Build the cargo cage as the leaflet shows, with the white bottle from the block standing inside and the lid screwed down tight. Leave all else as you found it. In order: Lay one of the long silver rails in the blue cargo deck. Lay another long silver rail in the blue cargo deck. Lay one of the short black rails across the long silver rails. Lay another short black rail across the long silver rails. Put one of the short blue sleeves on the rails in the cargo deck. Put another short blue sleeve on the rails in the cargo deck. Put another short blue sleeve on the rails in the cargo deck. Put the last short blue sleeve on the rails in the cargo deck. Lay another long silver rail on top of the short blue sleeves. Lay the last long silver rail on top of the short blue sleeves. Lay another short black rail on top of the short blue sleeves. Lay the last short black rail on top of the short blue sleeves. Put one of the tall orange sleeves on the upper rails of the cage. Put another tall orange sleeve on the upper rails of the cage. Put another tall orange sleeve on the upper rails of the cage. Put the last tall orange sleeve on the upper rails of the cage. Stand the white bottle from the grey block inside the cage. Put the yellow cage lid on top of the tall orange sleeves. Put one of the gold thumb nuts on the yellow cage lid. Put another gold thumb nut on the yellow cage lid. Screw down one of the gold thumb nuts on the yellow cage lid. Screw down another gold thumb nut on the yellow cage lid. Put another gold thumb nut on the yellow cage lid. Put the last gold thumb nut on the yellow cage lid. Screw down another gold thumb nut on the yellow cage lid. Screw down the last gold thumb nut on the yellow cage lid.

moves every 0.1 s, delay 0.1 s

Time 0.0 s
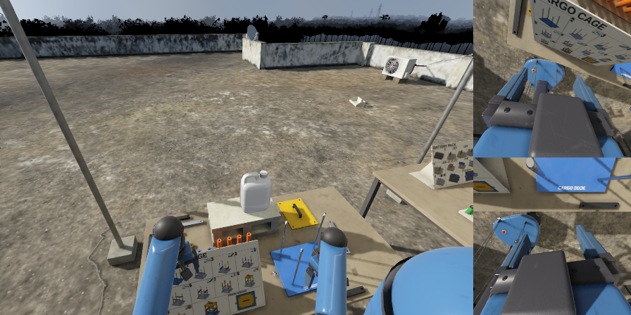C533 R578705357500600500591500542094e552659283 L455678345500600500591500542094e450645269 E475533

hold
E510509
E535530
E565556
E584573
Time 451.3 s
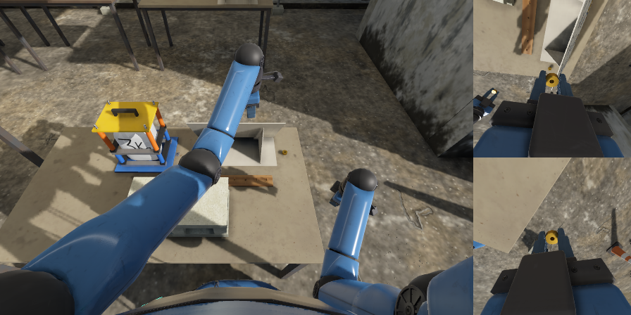C555 R598695338508598518565481574024e561653256 L514634397508598518493482598026e480606318 E500554

L500500500500500500500
hold
hold
B502505504
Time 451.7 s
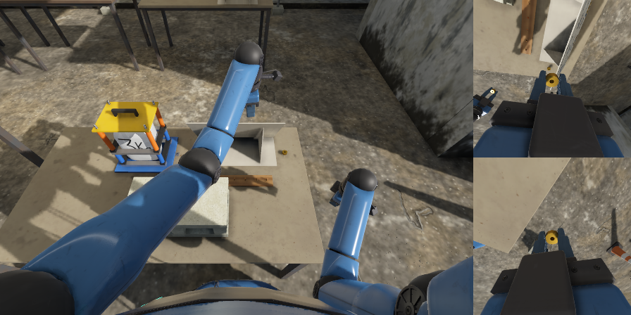C555 R598695338508598518565481574024e560653256 L514634398508598519492482598026e479606318 E500554

B506514512
B511524520
B516533528
B519541535
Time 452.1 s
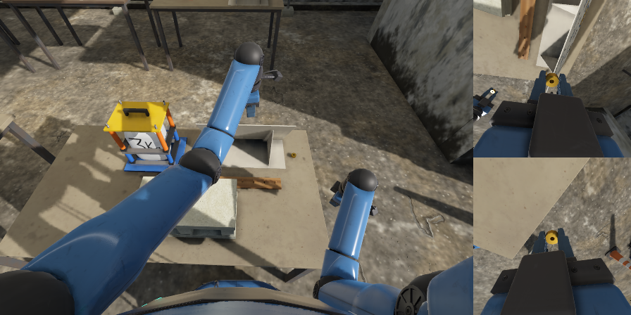C554 R597695339508598518565481574024e560653256 L513633398507598519492481598026e480606319 E500554

B522549541
B524554545
B525557548
B526559550
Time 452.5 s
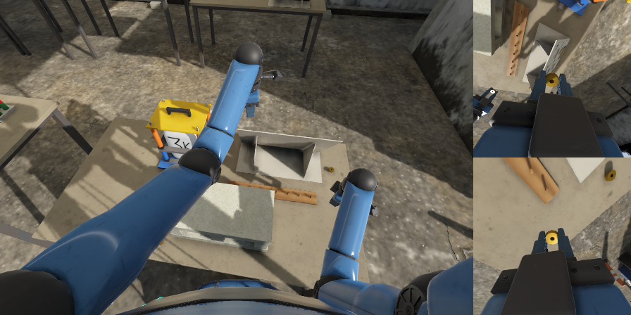C555 R597695338508598518565481574024e564653253 L513634397508598519492482598026e484606317 E500554

B526560551
B526559550
B524555547
B522551543
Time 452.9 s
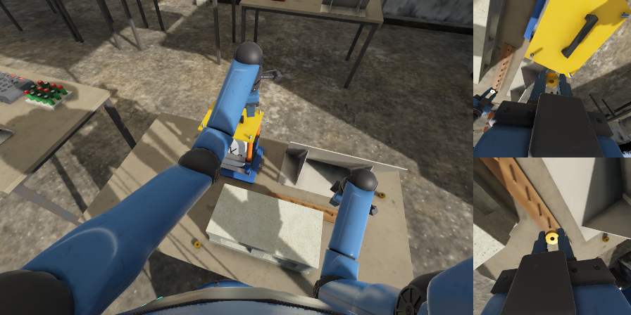C555 R598695338508598518565481574024e565653253 L514634397508598519492482598026e485606317 E500554

L502498497 B520544537
B517536531
B513527524
B508518516
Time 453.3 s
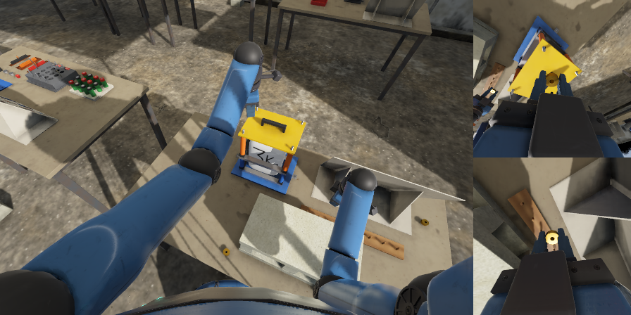C555 R598695338509598518565481574024e564653255 L514634397508598519492482598026e483606317 E500554

B504508507
hold
hold
hold
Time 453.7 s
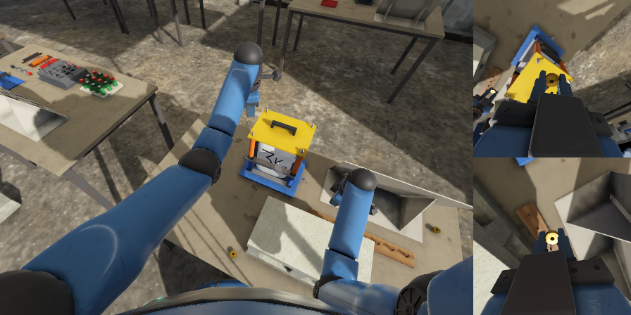C555 R598695338508598518565481574024e561653256 L514634397508598519492482598026e480606318 E500554

hold
hold
hold
hold
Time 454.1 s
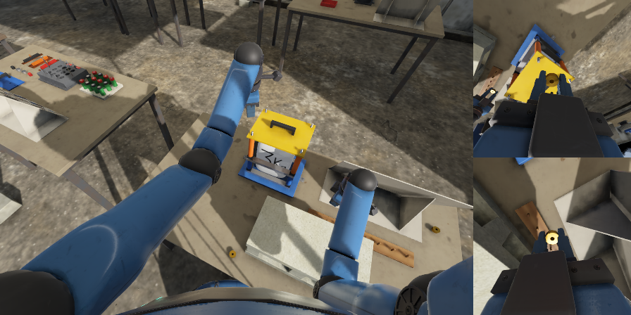C555 R598695338508598518565481574024e561653256 L514634397508598519492482598026e480606318 E500554

hold
R495492502499497499500 L500507497498500501500
R489484505498494498500 L498515495495500502500
R484479507496493498500 L496521493493500503500
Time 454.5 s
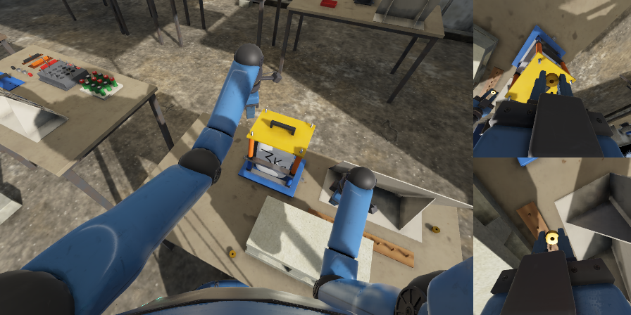C555 R596693339509598517562481576024e560653257 L513636397506598516492484598026e479606319 E500554

R481475507495491498500 L495523492492501503500
R478471509495489498500 L495522492493501503500
R477468512496487498500 L496518492494500503500
R480468521498485499500 L497514492495500502500
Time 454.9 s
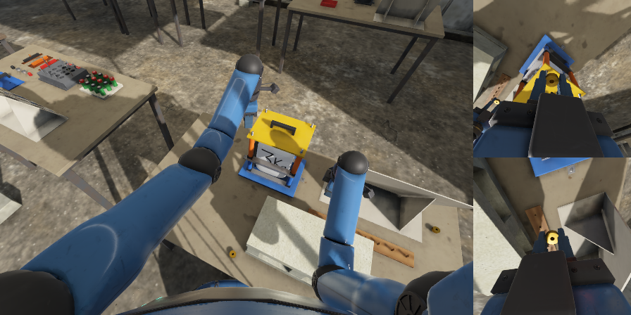C555 R587681343510599512550485585024e561652263 L512646393502600505493495600026e480606319 E500554

R486469531501484499500 L498510494496500501500
R493472539502484500500 L498506497498500501500
R499477543502483501500 L499503499499500501500
R505481544500484502500 L500501499
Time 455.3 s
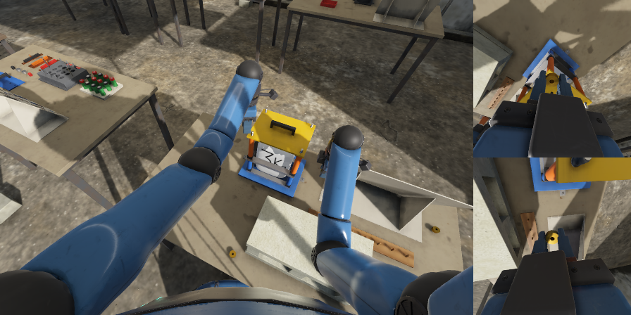C555 R582668357508599515527483595024e562648277 L511650391500600501493499600026e479606319 E500554

R510482544497485502500
R513481543495486499500
R514478541494488496500
R515472536495489493500
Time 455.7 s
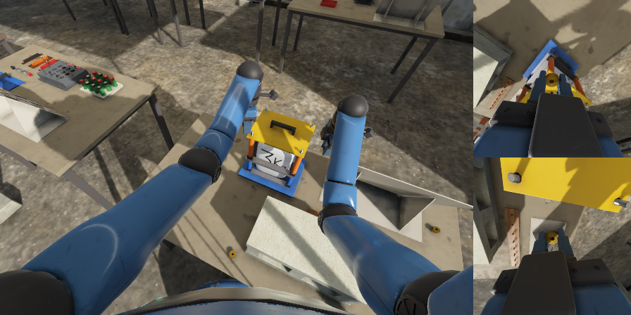C555 R587660377504599510505490599024e567637297 L511650391500600500493500600026e479606319 E500554

R517467530497489490500
R517467523499488490500
R514470516500486493500
R504481511499484498500
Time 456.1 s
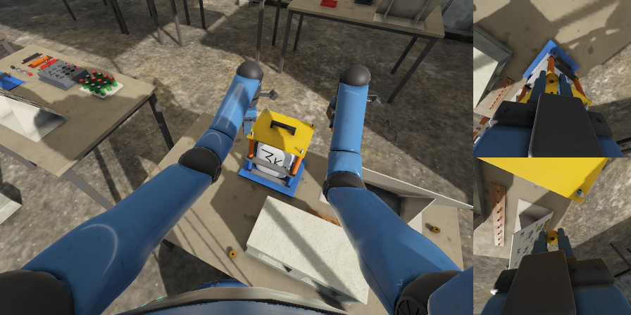C555 R594647389515599507486495599024e570623312 L511650391500600500493500600026e480605319 E500554

R493493509497484503500
R482502509496485505500 L500500500
R475507508495487505500
R472508507495488505500
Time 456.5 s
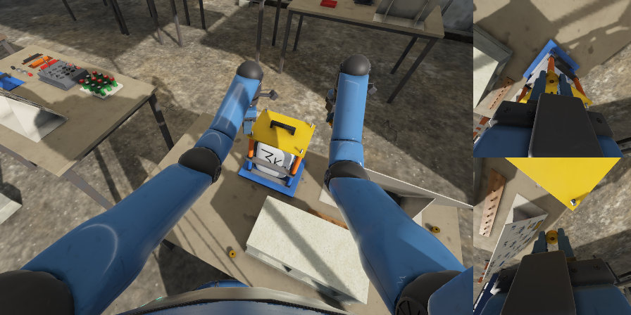C555 R589645393510599506463499593024e569617317 L511650391500600500493500600026e479605319 E500554

R472507506495490505500
R474506506496492505500
R477506507498492504500
R483505507500494503500
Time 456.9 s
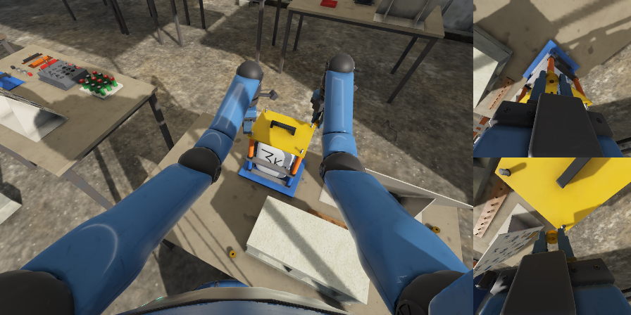C555 R578648396502600499450502587024e566613320 L511650391500600500493500600026e480605319 E500554

R487504507500496502500
R491502505500497501500
R495500502501498501500
R498500500
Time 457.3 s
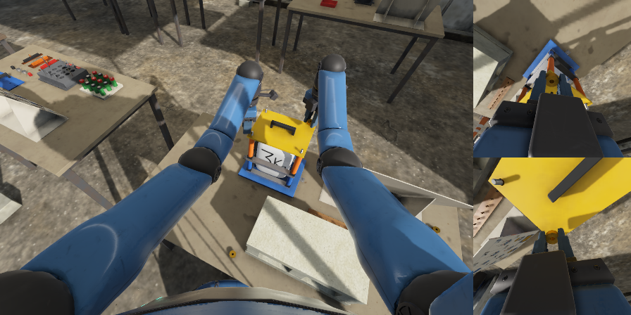C555 R572650399500600499444501583024e564610322 L511650391500600500493500600026e479605319 E500554

hold
R500499500
hold
hold
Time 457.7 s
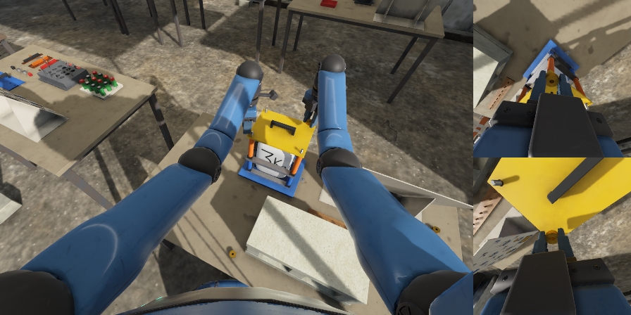C555 R572650399499600500444500583024e564611322 L511650391500600500493500600026e479605319 E500554

hold
hold
hold
L499499499
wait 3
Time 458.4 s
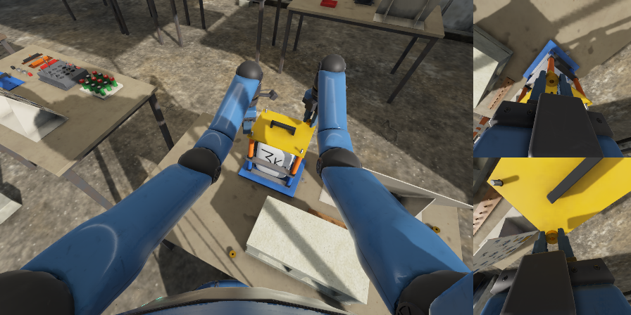C555 R572650399499600500444500583024e564610322 L510650391500600500493500600026e479606319 E500554

R504500502500501500500 L505500500500501499500
R509501505 L511501500500502499500
R511501506500502500500 L513501500500502499500
R510501505 L512501501500502499500
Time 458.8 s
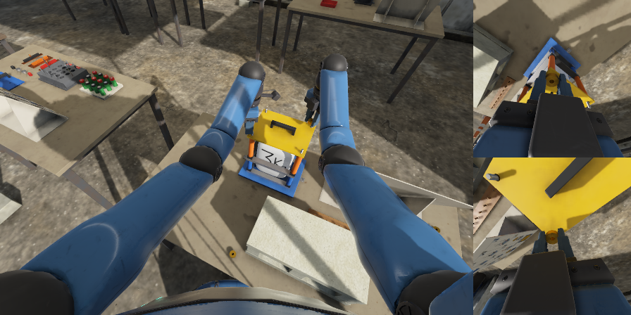C555 R575651401499600500445500584024e565609323 L514651391501600500495500600026e481604319 E500554

R507500504500501500500 L508501500
R503500502 L504500500
L501500500
R500500500 L500501499
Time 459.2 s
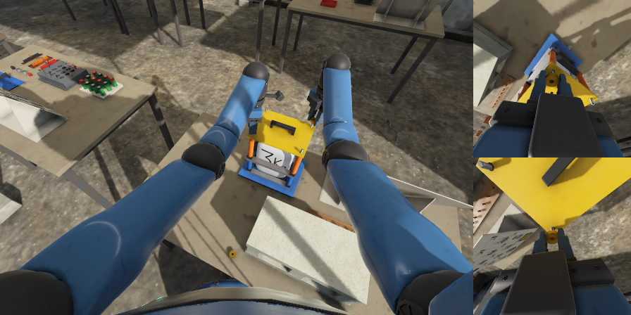C555 R577651402499600499447500585024e566606324 L516651392501600500497500600026e482602319 E500554

R500502500 L500502499
R500503500 L500503500
R500504499 L500503500
R500504499 L500503500
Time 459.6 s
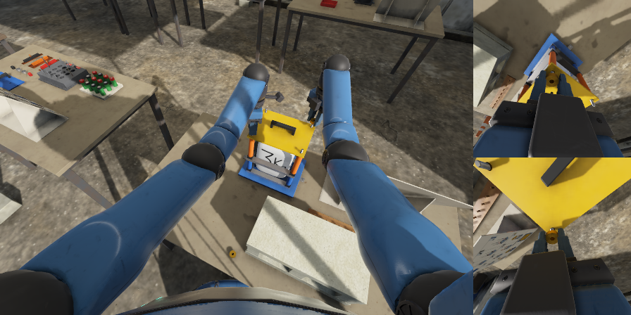C555 R577652402499600499447500585024e566606324 L516652392501600500497500600026e482602319 E500554

R500504499 L500504499
R500503499 L499504499
R500502500
hold
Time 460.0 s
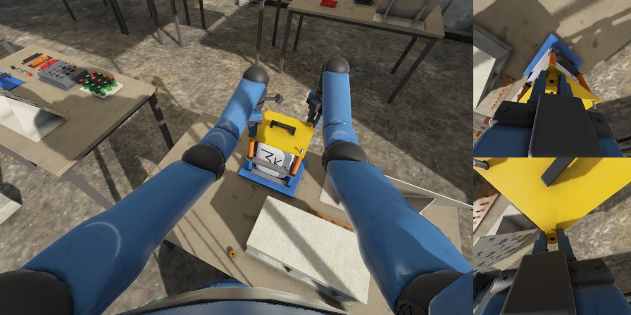C555 R577654402499600499447500585024e566606324 L516654391501600500497500600026e482603319 E500554

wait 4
R499499500
hold
hold
hold
R499501499 L500502500
R499503499 L500505500
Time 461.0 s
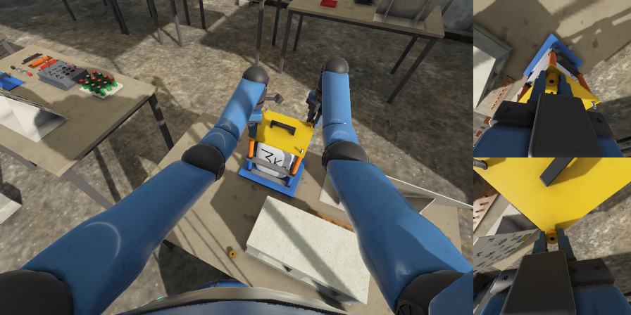C555 R577654402499600499447500585024e566606324 L516654392501600500496500600026e482603319 E500554

R500505500 L500505499
R500505500 L499504499
R500503499 L499503500
R499501500500504500500 L499503499499504500500
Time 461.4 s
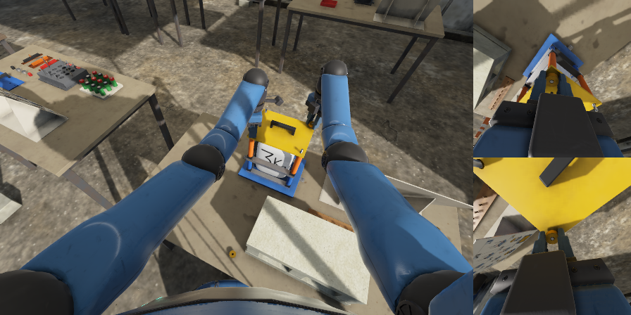C555 R577656402499600499447500585024e566607324 L516656392501600500497500600026e482603319 E500554

R499501500500522500500 L499503499499523500500
R499501500500541500500 L499503499500543500500
R499501500500550500500 L499503499500552500500
R499501500500552500500 L499503499499554500500
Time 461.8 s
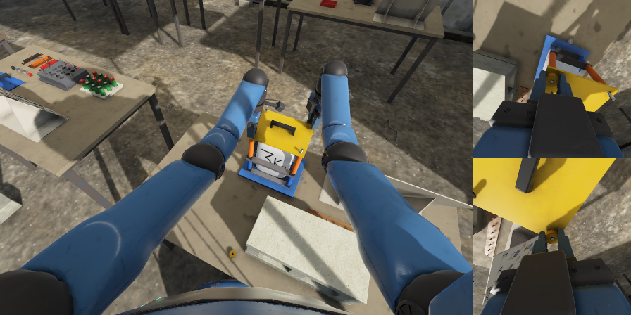C555 R577656403499600500486500599024e566607324 L516656392501600500539500592026e482602320 E500554

R499501500500552500500 L499503499499554500500
R499501500500552500500 L499503499500554500500
R499501500500552500500 L498503498500554501500
R499501500500552500500 L498503498500555501500
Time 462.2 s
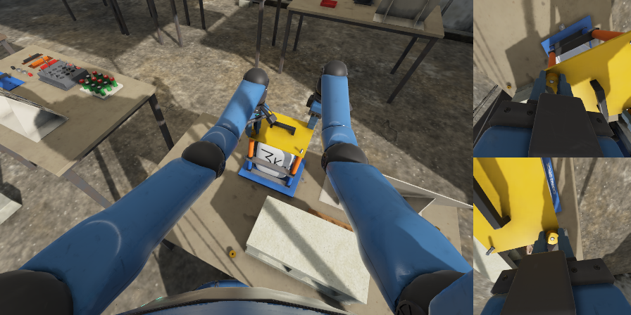C555 R577656403499600500561500579024e566607324 L516656392501600499594500535026e482601320 E500554

R500501500500551500500 L498503498499555501500
R500501500500551500500 L498503498499554501500
R500501500500552500500 L498503498499554501500
R500501500500552500500 L498503499499554501500
